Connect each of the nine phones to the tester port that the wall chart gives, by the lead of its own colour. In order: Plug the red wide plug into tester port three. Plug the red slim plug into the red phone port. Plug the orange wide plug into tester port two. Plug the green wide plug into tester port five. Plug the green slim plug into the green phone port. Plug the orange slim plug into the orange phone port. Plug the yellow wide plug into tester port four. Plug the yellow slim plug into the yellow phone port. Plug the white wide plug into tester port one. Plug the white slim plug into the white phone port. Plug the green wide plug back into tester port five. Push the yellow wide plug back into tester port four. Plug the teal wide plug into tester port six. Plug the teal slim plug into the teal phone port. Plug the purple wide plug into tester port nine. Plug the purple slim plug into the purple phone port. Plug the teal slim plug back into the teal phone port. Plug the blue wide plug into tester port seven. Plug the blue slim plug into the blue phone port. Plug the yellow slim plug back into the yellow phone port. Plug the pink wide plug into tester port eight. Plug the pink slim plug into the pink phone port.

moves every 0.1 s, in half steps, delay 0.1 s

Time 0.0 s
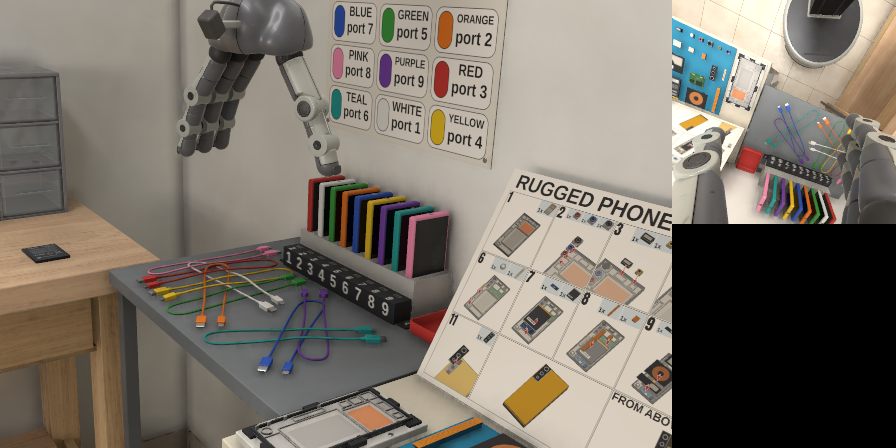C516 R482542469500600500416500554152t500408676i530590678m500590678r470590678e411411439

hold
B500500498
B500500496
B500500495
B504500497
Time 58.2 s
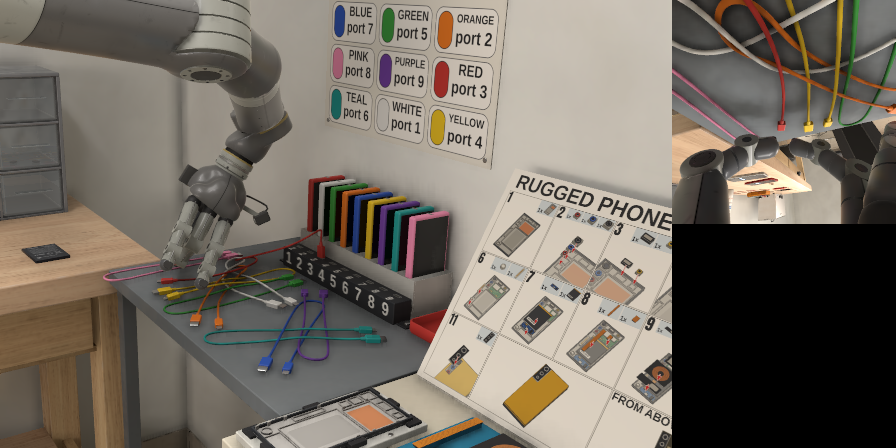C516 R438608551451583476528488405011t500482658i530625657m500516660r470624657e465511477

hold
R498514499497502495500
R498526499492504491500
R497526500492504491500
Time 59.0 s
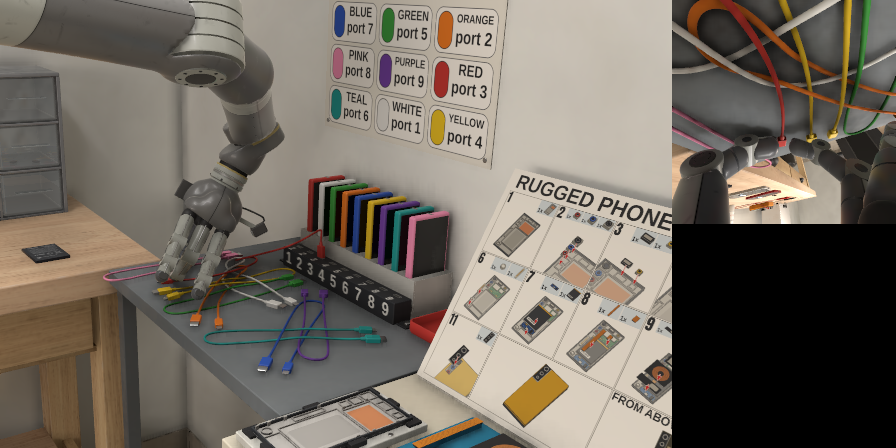C516 R438615550455585472525482405011t500482658i530625657m500516660r470624657e463512481

hold
hold
Rt500504501m500495500
R502502501
Rt500504501m500495500
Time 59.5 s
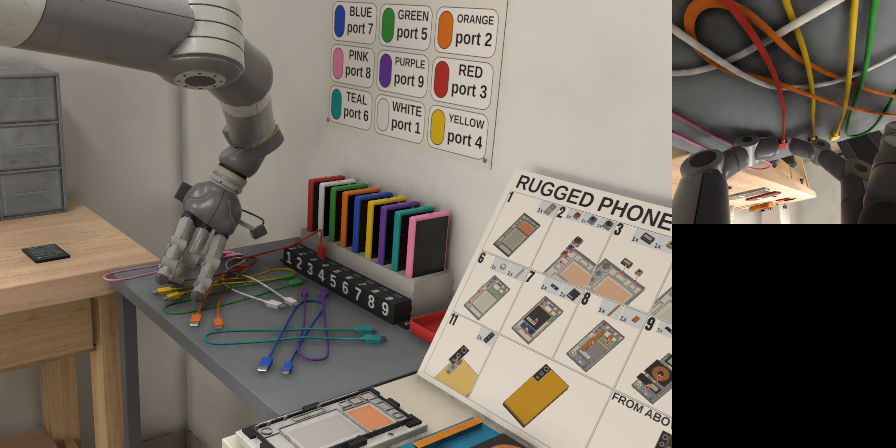C516 R438615551455585472525482405009t500483657i530625657m500515660r470624657e462513481

Rt500500501m500499500
Rt500502498i500498502m500492495r500498502
Rt500506496i500495505m500486491r500493506
Rt500509494i500491508m500481488
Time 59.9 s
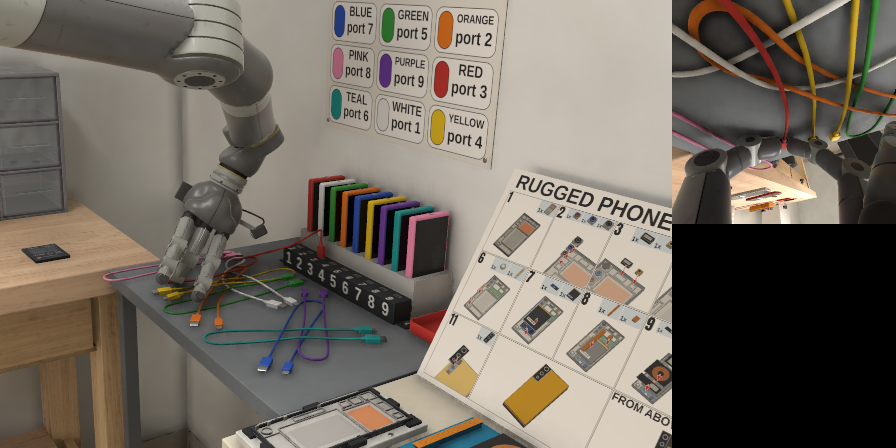C516 R438615551455585472525482405004t500485658i530625657m500513661r470624657e462513482

Ri500491507r500492506
Rt500510494i500492506r500492506
Ri500492506m500481488r500492506
Ri500492505r500492505
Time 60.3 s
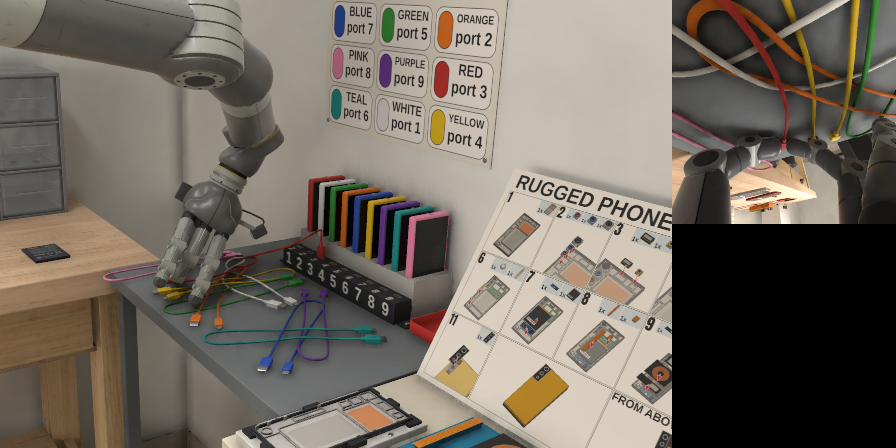C516 R438616551455585472525482405004t500485657i530614665m500513661r470615665e462513482

Ri500492505r500492505
R500494500r500492505
R500482500i500493504r500492505
R500474500t500509495m500483490r500492504
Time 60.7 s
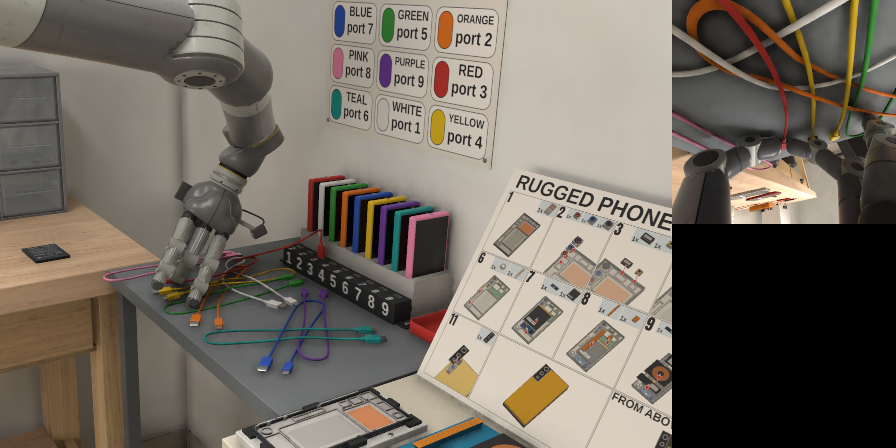C516 R438615551455585472525482405004t500485658i530606671m500513661r470605671e462513481

R498472499t500506497i500494503m500488494e507488492
R500478500t500504497i500496502m500491495r500496502
Rt500505497i500497501r500496501
R500498500i500497501
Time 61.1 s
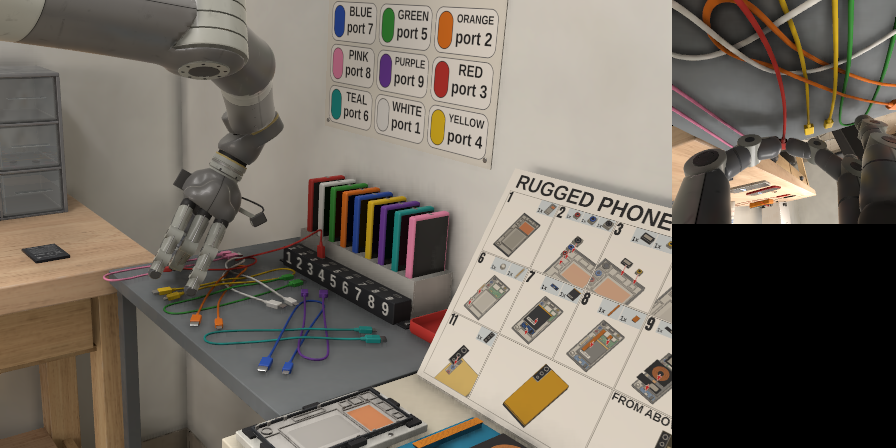C516 R438610551456585472524482405004t500485658i530599675m500512661r470597675e464510480

Ri500497501
hold
R500486500500500497500t500507496m500489494r500501500
R502460501502498491500i500499500m500488493
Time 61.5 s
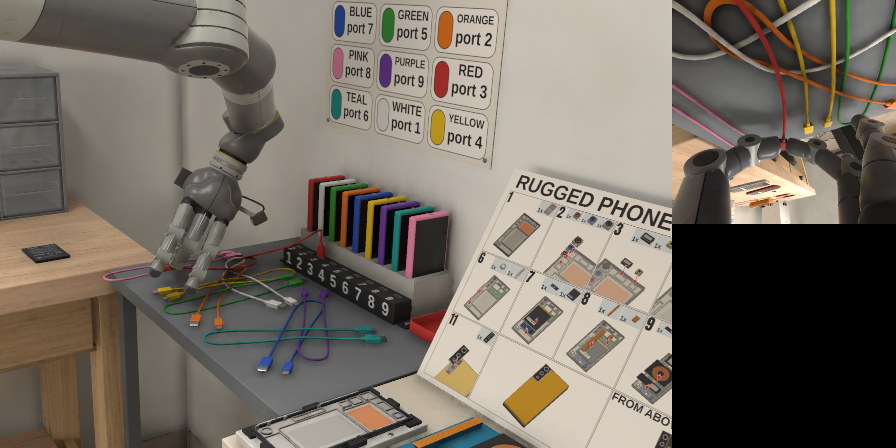C516 R438609551456585472524482405004t500484658i530596676m500512661r470594676e464510480

R506442505506494484500t500508495
R513438509510490477500
R518440513511488472500e505434491
R523440517512488471500
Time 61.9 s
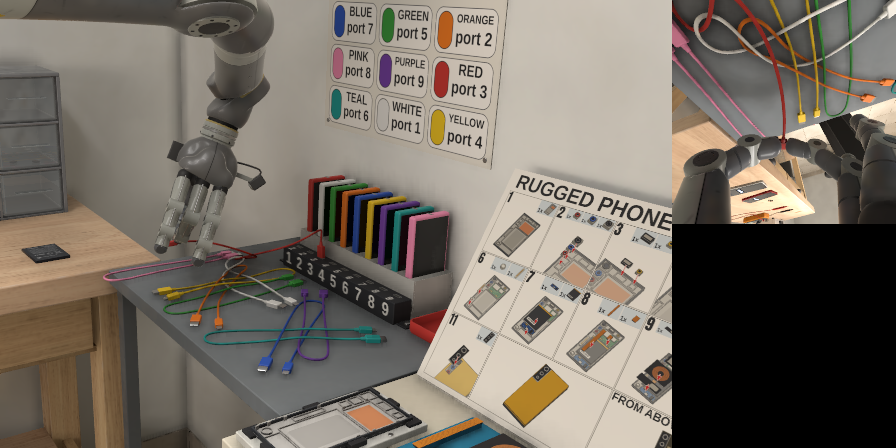C516 R441597552470592475527483405004t500485658i530595676m500512661r470595676e466498478

R525442517512488471500
R525442517513488469500
R524444518512488468500
R526444519510488469500e489444498
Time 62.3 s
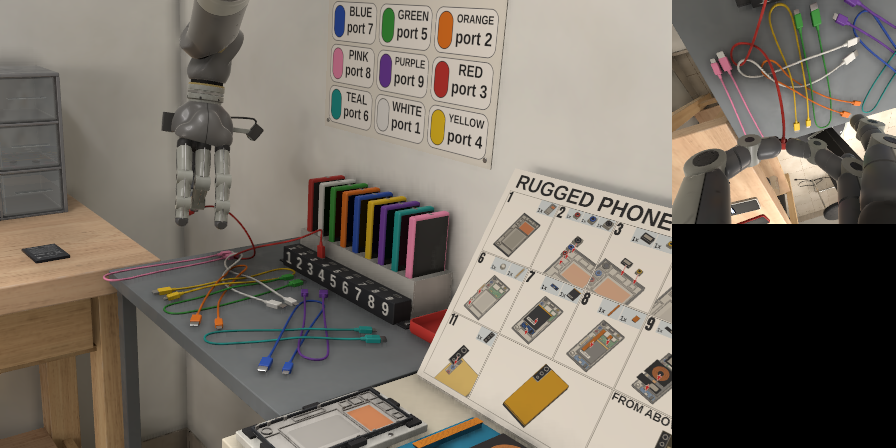C516 R447584556495598483532486406004t500485658i530595676m500512661r470595676e465483477

R528446519512488471500e491452492
R531448519515488471500e491450489
R531450519516488469500e491452489
R533452520515488471500e491458489
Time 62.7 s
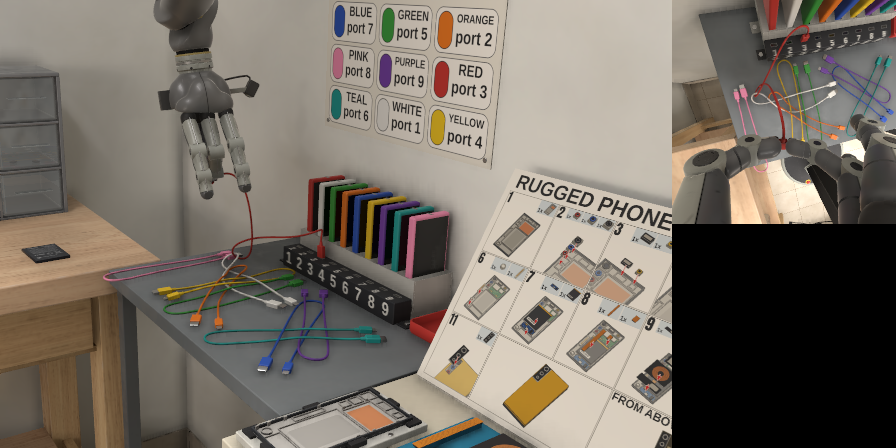C516 R454572561519598494538487408004t500485658i530595676m500512661r470595676e463471476

R534456524515488471500e491466492
R537458524515488471500
R540460524518488470500t500510494m500485492
R542464525519488472500t500511493m500483490
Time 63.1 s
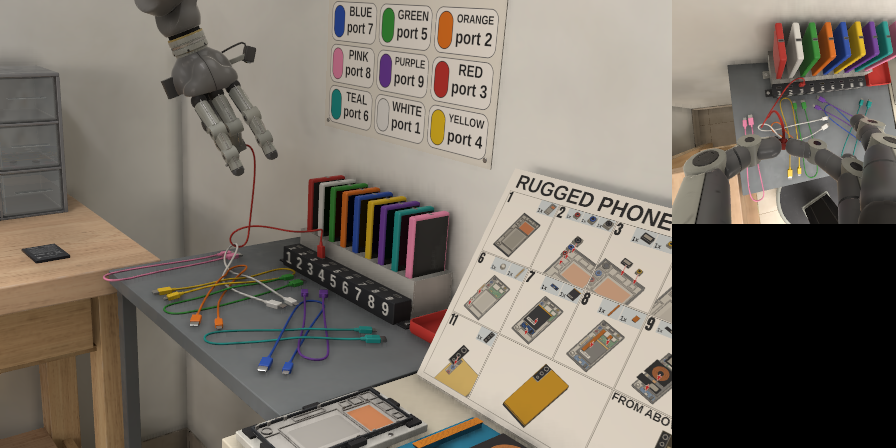C516 R462562567540591508544488411004t500485658i530595676m500512661r470595676e461463474

R545470528518488473500t500513492m500481489e502490489
R546476529518488473500t500514491m500478487e506502490
R549482529519488472500t500516489m500476484e506504490
R551490530520488470500m500475483e508512494
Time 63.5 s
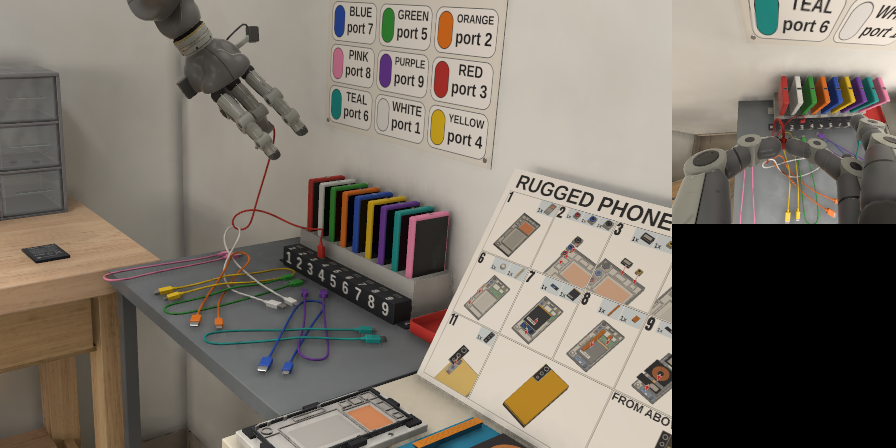C516 R473556573557579524550491414004t500485658i530595676m500512661r470595676e461460471

R554500533520488470500e514526496
R557512535521486473500e518540497
R556520533521488476500e518546497
R549522526518490479500e517548499
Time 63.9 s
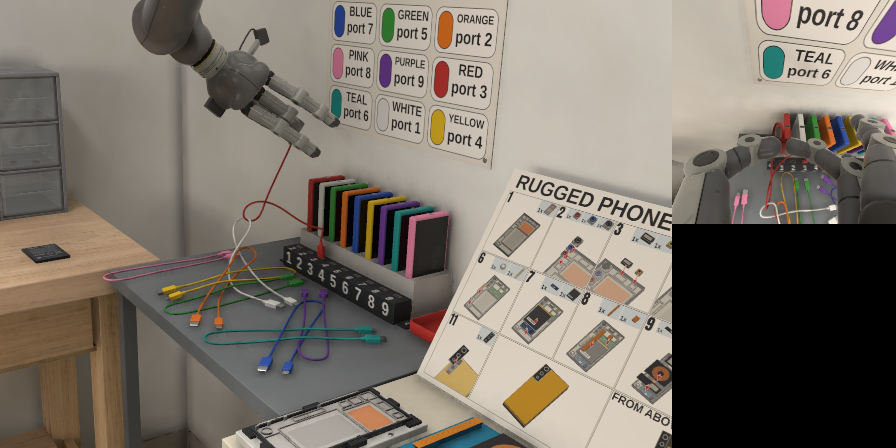C516 R485556581568561540556492417004t500485658i530595676m500512661r470595676e463465471

R542522525514492483500
R536520523508496491500
R533520520
R528518519
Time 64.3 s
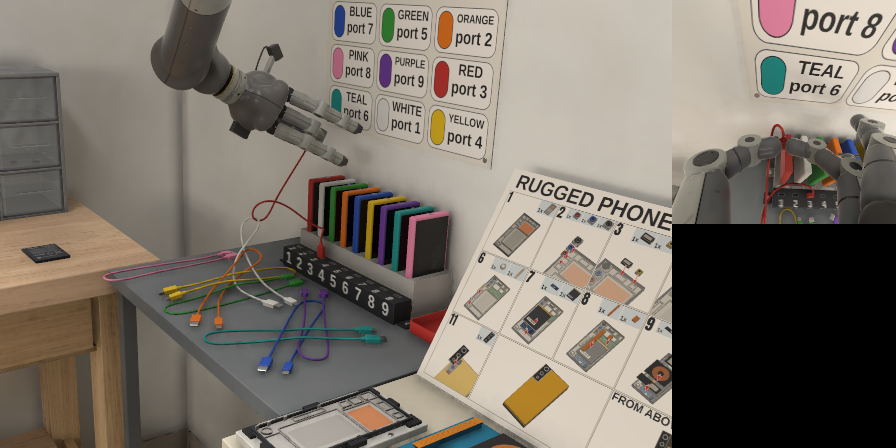C516 R494560587572550548559493419004t500485658i530595676m500512661r470595676e466474472

R520514514
hold
Ri500499501m500477485r500499500
Rt500512492i500497502m500483490r500497501
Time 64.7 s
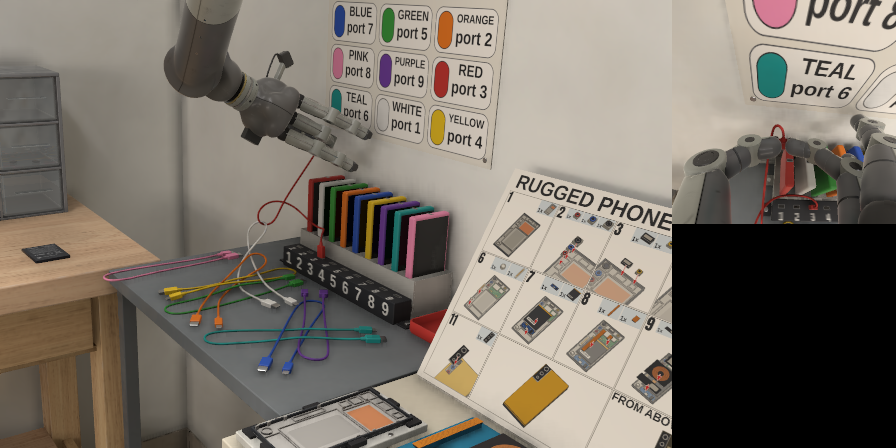C516 R498562590572550548559493419004t500485658i530595676m500512661r470595676e466477474

Rt500509494i500496502m500488493r500496502
Ri500498501r500499501
R502506494497502497500i500501500r500501500
R505514485493506496500i500502499
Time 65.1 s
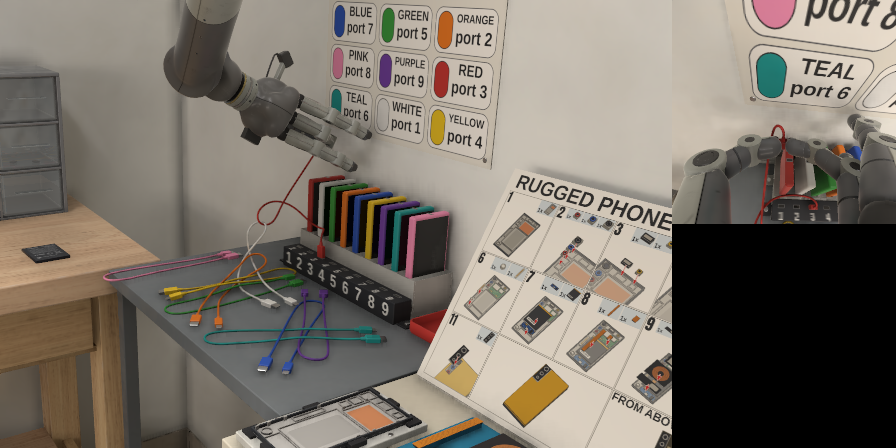C516 R498562589572550548559492419004t500485658i530592678m500512661r470592678e466477473

R505518485491508498500
R503520487490508499500
R501520493493506499500
R501518498496504499500e498520511
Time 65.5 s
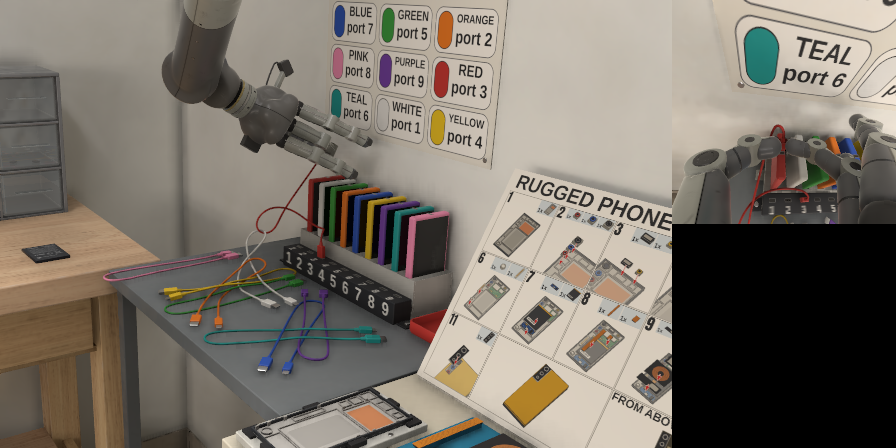C516 R499567586575552541554486417004t500485658i530594677m500512661r470593677e465477476

R501512498e500516506
hold
Ri500501500r500501499
hold
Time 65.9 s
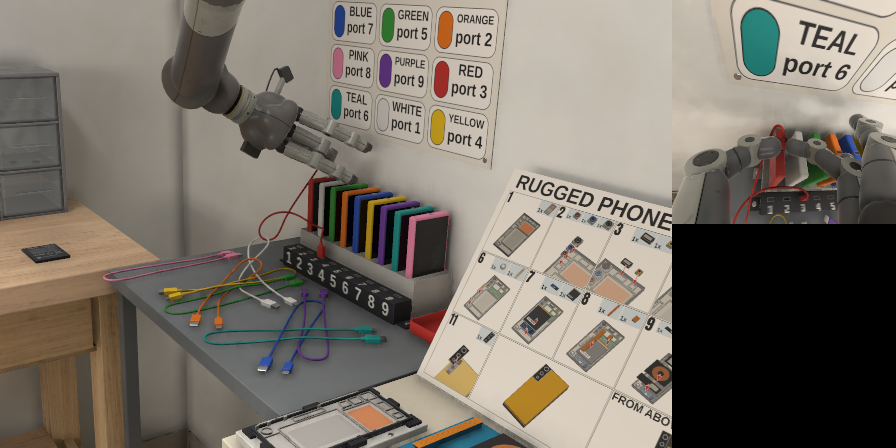C516 R499569586576552539553485417004t500485658i530594677m500512661r470593677e464480477

R500502500
R500504500
R499506502
R500506503
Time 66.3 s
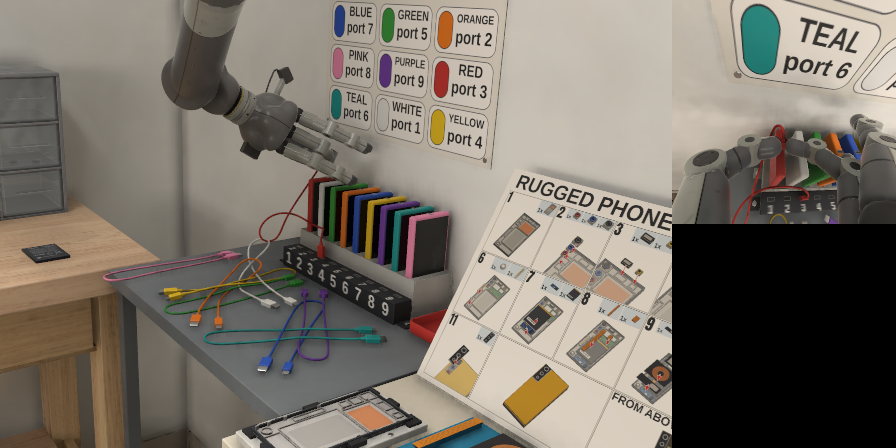C516 R499569586576552539553485417004t500485658i530595677m500512661r470594676e464480477

R502506501
R502506501
R502506501
R502504501
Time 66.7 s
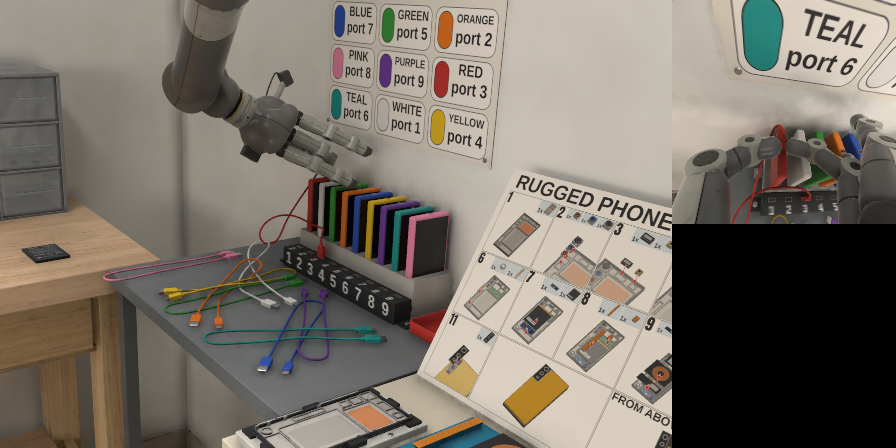C516 R499571586576552539553485417004t500485658i530595677m500512661r470594676e464481478

Rt500510493m500486492r500501500
Rt500512492m500483490
Rt500513491m500481488
Rt500515490m500477486
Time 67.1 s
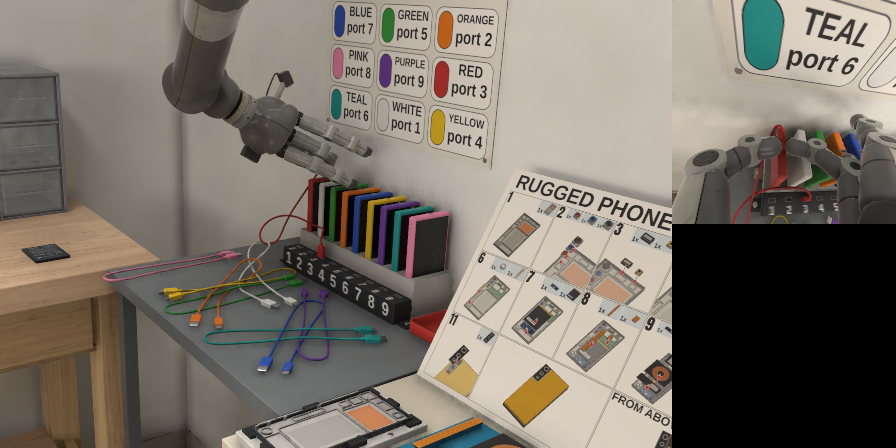C516 R499571587576552539553485417004t500485658i530595677m500512661r470595676e464481478

R503504500500504500500t500516489m500475484
R504506498500508500500
R501508498500510500500
R500510500498510499500m500475483
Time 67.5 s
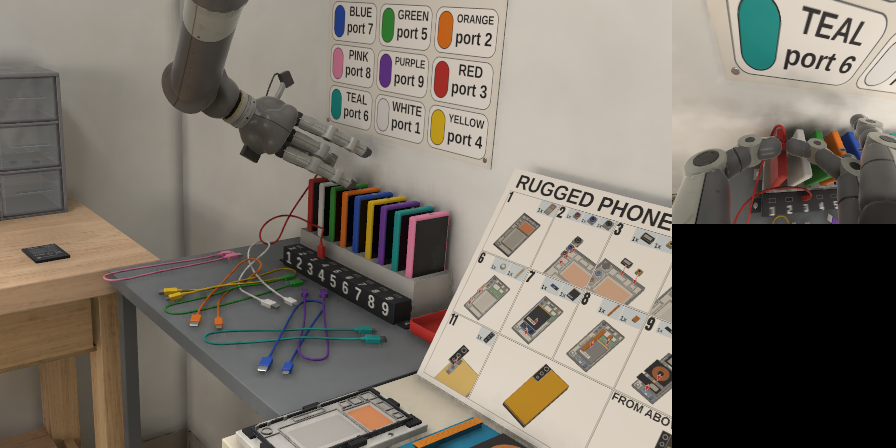C516 R499571586577552536550485415004t500485658i530595677m500512661r470595676e464482479

R502512501
R503514500499502502500
R501516498
R501518498
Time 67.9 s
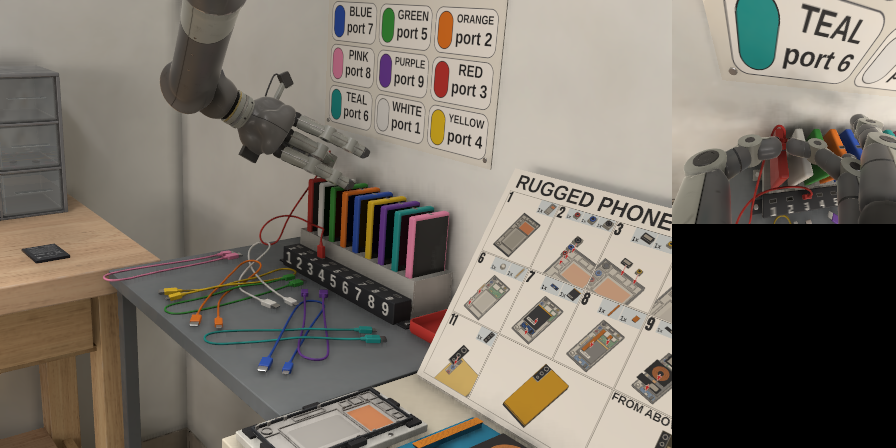C516 R500571586579552533547485413004t500485658i530595677m500513661r470595676e462483482

hold
R501516498
R501516498
hold
Rt500513492m500479487
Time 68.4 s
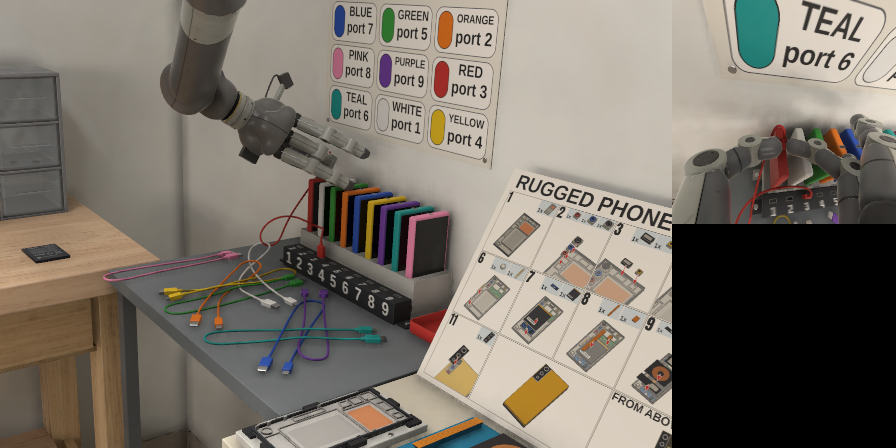C516 R500571586579552533547484413004t500485658i530595677m500513661r470595676e462483482

R500514500t500505497m500491496
R502512501t500499500m500501500
Rt500498500m500502500
Rt500496500m500503500
Rt500495500m500505500
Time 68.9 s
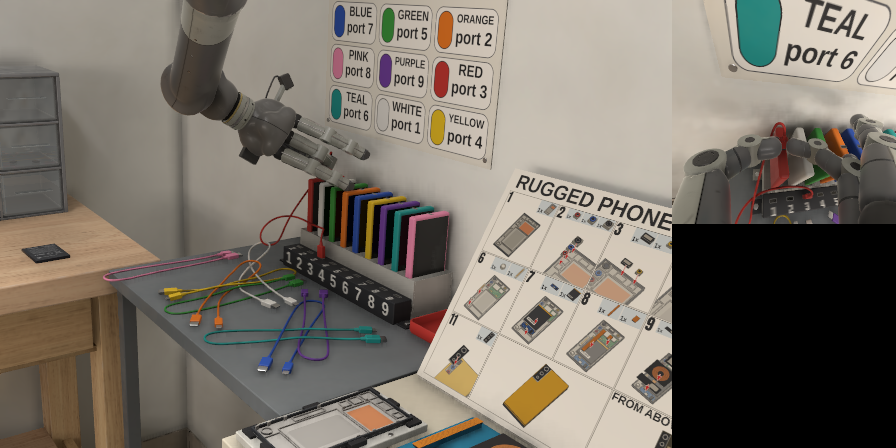C516 R500572587579552533547484413005t500485657i530595677m500513661r470597675e462483482

R501504498i500513493m500505499r500507496
R501494498503500503500i500520488r500515492
R501484498503498505500i500522486r500524484
R506484500502494510500i500516489r500520486
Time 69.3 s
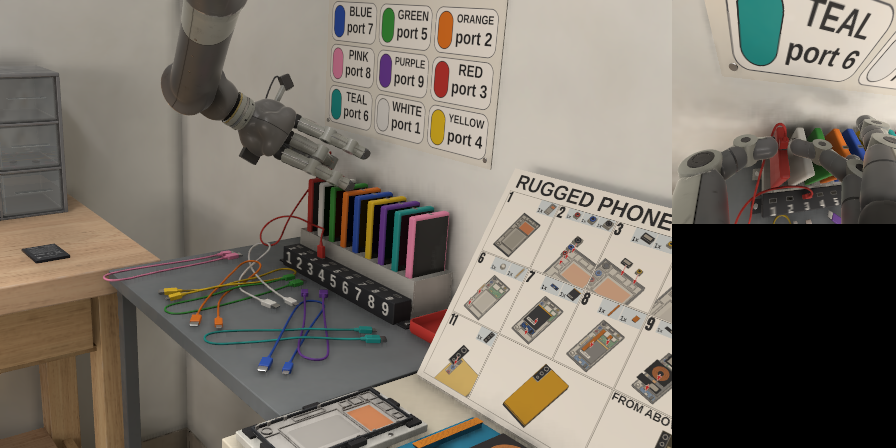C516 R500572587579553533547484413014t500480657i530605671m500518661r470603672e462483482

R510490501500490513500i500511491r500513490
R512496505500490513500i500506495m500499500
R512498505500490513500i500504497r500502498
R506498502501492508500
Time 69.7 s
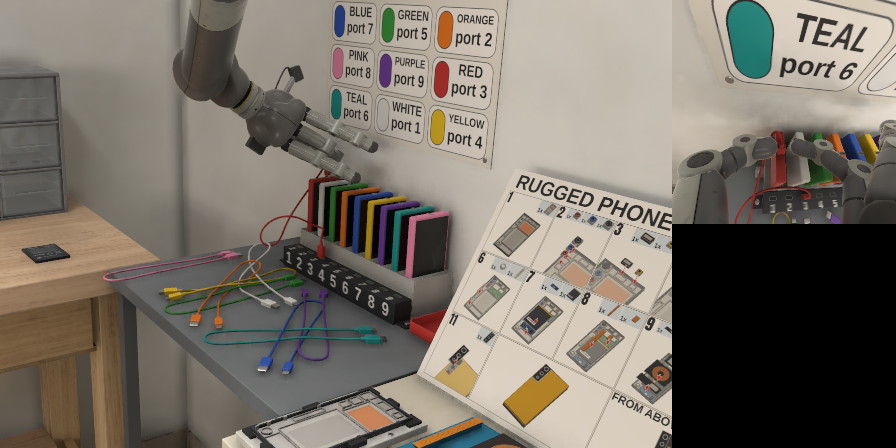C516 R501570587572559537553488416015t500480657i530622659m500519661r470624657e464479477

R503498500
Ri500500499e504506495
Ri500502498
Ri500503497
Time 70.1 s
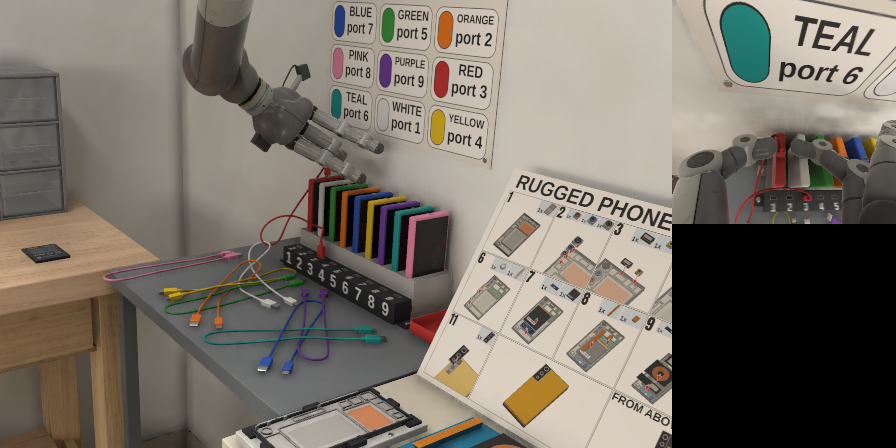C516 R502569588568561540556490418015t500480657i530623659m500518660r470624657e466479475

Rt500503501i500503497m500496500
Rt500504501m500494500
R502502501t500505500i500503497
Rt500501499m500498498
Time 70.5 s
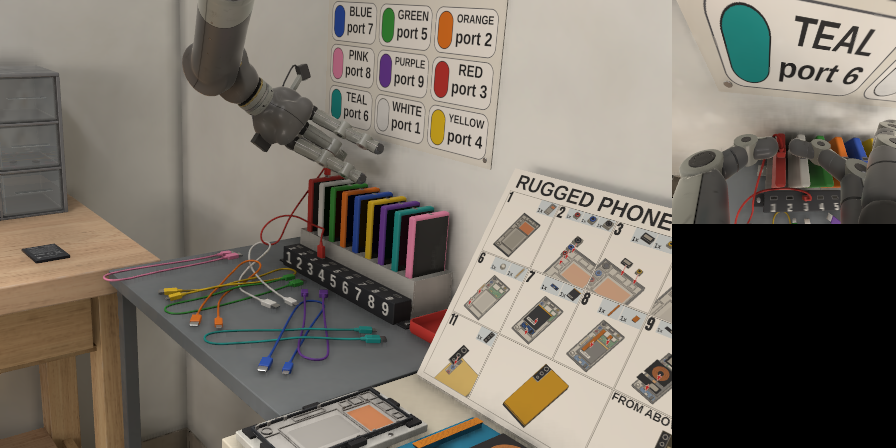C516 R502569588568561540556490418010t500482658i530621660m500515661r470624657e466479474

R500502500t500504498i500501499m500493496r500496504
R500504500t500500499i500504496m500498499r500501500
R500506500t500502499i500502498m500495498r500497503
R500508497t500503499i500497502m500495498r500494505
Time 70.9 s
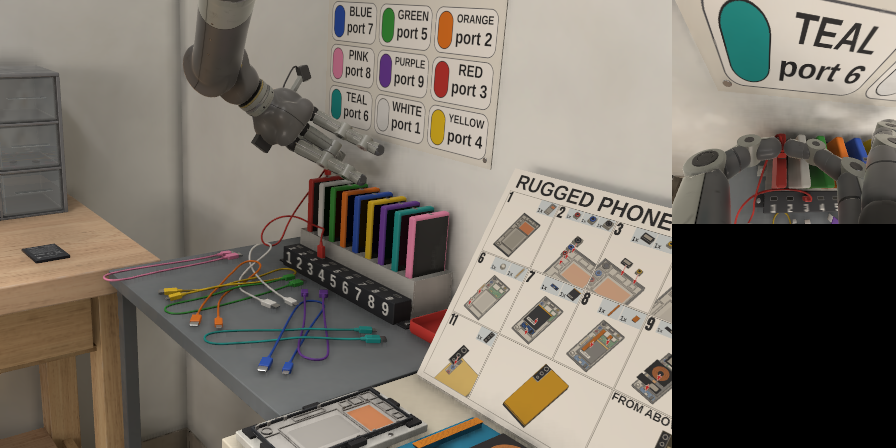C516 R502570588568561540556490418001t500485657i530620662m500509658r470623658e466480475

R500510497t500502499i500494505m500496499r500490508
R498512496t500502500i500494505r500491507
R498516496t500501500i500497502m500498500r500492506
R500518494i500499500m500499501
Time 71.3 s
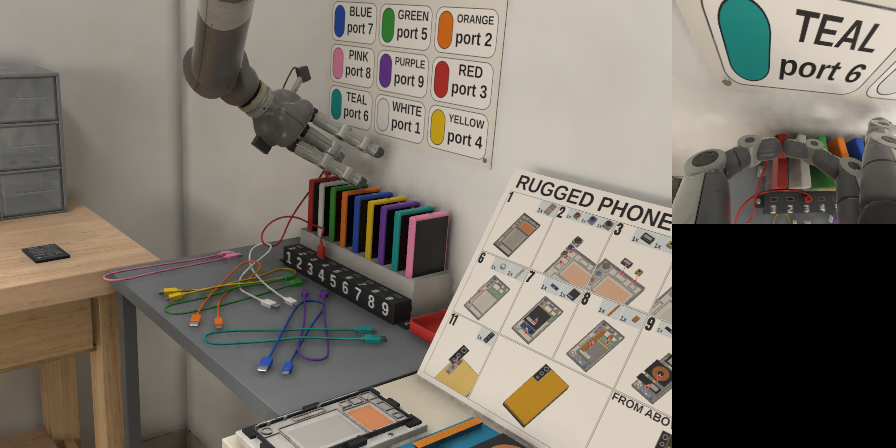C516 R502570588569561540556490418000t500485656i530613667m500508658r470615665e466480475

R501520493t500500501i500502498m500500501r500498501
R502520494i500501499m500501501r500502498
R501522496r500504497
Ri500502498
